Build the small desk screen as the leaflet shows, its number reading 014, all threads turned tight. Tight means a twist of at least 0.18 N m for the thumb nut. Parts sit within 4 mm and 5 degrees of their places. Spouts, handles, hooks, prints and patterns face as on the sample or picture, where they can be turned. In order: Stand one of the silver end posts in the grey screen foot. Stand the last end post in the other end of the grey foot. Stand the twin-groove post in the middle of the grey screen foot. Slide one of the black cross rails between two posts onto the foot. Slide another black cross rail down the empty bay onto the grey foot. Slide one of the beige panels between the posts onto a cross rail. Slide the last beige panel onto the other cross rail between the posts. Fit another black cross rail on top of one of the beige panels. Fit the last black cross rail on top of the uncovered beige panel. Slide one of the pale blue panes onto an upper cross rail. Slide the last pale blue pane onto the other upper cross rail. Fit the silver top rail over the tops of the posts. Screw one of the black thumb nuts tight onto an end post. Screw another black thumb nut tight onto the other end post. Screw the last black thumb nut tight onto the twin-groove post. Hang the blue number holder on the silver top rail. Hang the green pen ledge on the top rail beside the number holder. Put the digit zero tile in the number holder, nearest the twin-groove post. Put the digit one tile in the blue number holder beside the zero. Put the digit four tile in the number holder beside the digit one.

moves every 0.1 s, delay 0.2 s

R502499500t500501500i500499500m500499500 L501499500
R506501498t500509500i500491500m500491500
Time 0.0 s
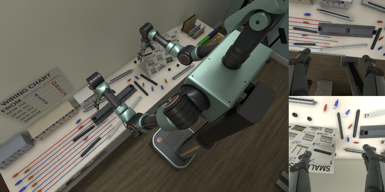C564 R506750463500600500432500426126t500425646i512574647m488574647e569696415 L441740360500600500568500574126t500575645i512426647m488426647e497706310

R512504495t500512500i500488500m500488500
R524509490t500511500i500489500m500489500
R537515485499500500500t500508499i500490499m500490499 L502498499
R545519480t500507500i500489500m500489500
R548521478t500506500i500489500m500489500
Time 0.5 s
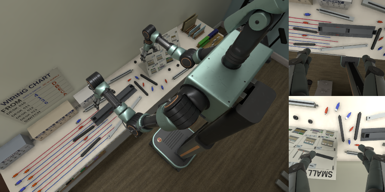C564 R512753461500600500432500426107t500437646i512561647m488561647e573700412 L440740361500600500568500574126t500575645i512426647m488426647e497706310

R550521476499500500500t500506500i500488500m500488500
R549520477t500507500i500489500m500489500
R548519476499501499500t500508500i500489500m500489500
R548518474t500508500i500488500m500488500
R549516471499500499500t500509500i500488500m500488500
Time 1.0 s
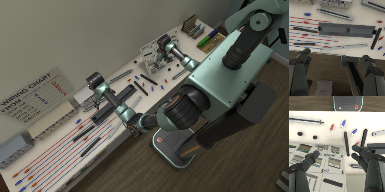C564 R537764449500600498432499427080t500447646i512544647m488544647e594714398 L441739360500600500568500574126t500575645i512426647m488426647e497706310

R548514469498500500500t500509500i500495500m500495500
R547513469t500509500i500495500m500495500
R547513470t500511500
R548514469499500499500t500503499i500496499m500496499
R548514468t500514497i500487497m500487497
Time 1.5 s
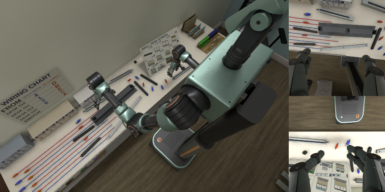C564 R562772434500600497432498427055t500460646i512533647m488533647e618718383 L441739360500600500568500574126t500575645i512426647m488426647e497706310

R547514468499500500500t500503500i500498500m500498500
R547513469499500500500t500512498i500493499m500493499
R548513469t500498501i500506501m500506501
R547513469499501500500
R546512469
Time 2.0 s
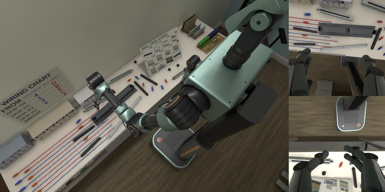C564 R587780418501600495432497427035t500473644i512525646m488525646e643711370 L441740360500600500568500574126t500575645i512426647m488426647e497706310

R544511470499500500500
R534509476499500500500
R522506484
R512503492
hold
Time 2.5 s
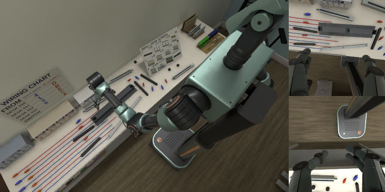C564 R608785404501600494431496428045t500469645i512530646m488530646e664698362 L441739360500600500568500574126t500575645i512426647m488426647e497706310

hold
hold
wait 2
R501499499
R502499498
hold
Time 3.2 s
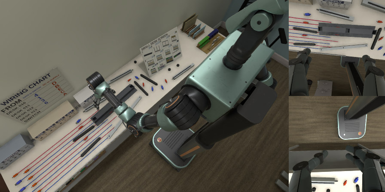C564 R610786403501600493431496428045t500469645i512530646m488530646e666696361 L441739360500600500568500574126t500575645i512426647m488426647e497706310

hold
hold
B500500498
B500500491
B500499482
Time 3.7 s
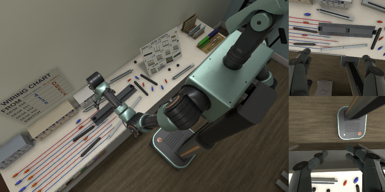C564 R610786403501600493431496428045t500469645i512530646m488530646e666695361 L441740360500600500568500574126t500575645i512426647m488426647e497706310

B500499472
B500499463
B500499454
B501498446
B501498440
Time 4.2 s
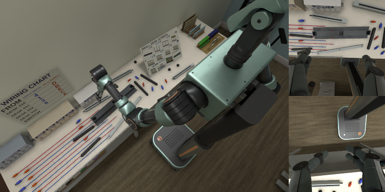C564 R617786401500600493424496435045t500469645i512530646m488530646e668695356 L444740375500600500574500567126t500575645i512426647m488426647e496706318

B500498434
B500498427
B500498424
B500498420
B500498418
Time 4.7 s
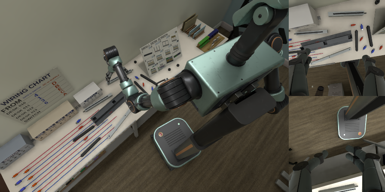C564 R633786394499600493411496454045t500469645i512530646m488530646e672695338 L459740409500600500588500547126t500575645i512426647m488426647e495706341

B501497415
B501497414
B501497417
B500498418
B500498420
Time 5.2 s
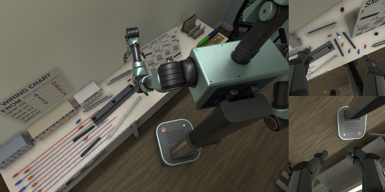C564 R650786379497600494402496483045t500469645i512530646m488530646e671695315 L488740446500600500598500519126t500575645i512426647m488426647e502706370

B500498423
B500498428
B500498435
B500498443
B501498449
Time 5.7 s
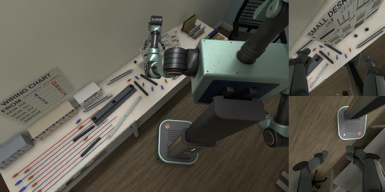C564 R660786363495600495400496509045t500469645i512530646m488530646e663695294 L521739469500600500600500493126t500575645i512426647m488426647e517706394

B501499457
B500499466
B500499474
B500500485
B500500494
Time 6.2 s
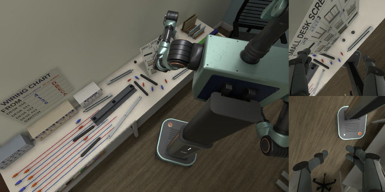C564 R665786351495600496404496527045t500469645i512530646m488530646e655695282 L548740481500600500597500475126t500575645i512426647m488426647e529706407

hold
hold
hold
hold
L501500498500503500500t500492500i500509500m500509500
L502503497500506500500t500488500i500512500m500512500
